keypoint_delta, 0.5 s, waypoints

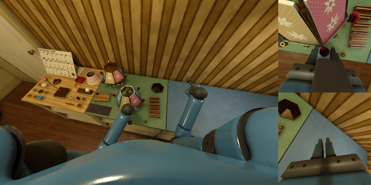R 402 609 416, 28 74 62, 75 -57 33, 13. L -54 747 294, 7 94 34, 98 0 -20, 41. Base. Camera 884, 0 84 54, 100 0 0

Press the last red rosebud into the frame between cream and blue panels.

R500500500 L475459502498501495498502493 B500500500
